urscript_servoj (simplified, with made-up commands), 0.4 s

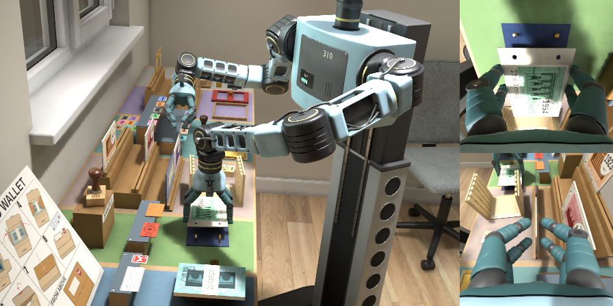R joints -32 36 43 108 100 -89 13, 343 -382 152, 40 71 -59, 87 -49 0, 14, tips 19 -15 131, 19 15 131, -19 15 131, -19 -15 131. L joints 77 13 -106 88 77 -71 -127, 417 -4 46, -1 -1 -100, 90 -43 0, 97, tips 19 57 132, 19 -57 132, -19 -57 132, -19 57 132. Torso joints 712. Base. Camera 959 1081 795, -44 -79 -42, -89 46 6
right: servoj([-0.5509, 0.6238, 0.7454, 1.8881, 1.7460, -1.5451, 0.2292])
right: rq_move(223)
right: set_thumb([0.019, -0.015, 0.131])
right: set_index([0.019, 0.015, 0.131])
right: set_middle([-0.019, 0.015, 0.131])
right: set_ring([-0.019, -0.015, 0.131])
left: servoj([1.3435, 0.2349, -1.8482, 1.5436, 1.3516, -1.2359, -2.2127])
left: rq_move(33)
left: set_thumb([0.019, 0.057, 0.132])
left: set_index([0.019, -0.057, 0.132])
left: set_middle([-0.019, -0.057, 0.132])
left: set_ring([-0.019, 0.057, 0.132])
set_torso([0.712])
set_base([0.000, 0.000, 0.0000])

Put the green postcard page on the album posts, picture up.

right: servoj([-0.5495, 0.6147, 0.7271, 1.8686, 1.7341, -1.5355, 0.2028])
left: servoj([1.3433, 0.2518, -1.8514, 1.5501, 1.3485, -1.2277, -2.2211])
left: rq_move(67)
left: set_thumb([0.019, 0.049, 0.134])
left: set_index([0.019, -0.043, 0.135])
left: set_middle([-0.019, -0.042, 0.135])
left: set_ring([-0.019, 0.042, 0.135])
set_base([0.000, 0.000, 0.0004])
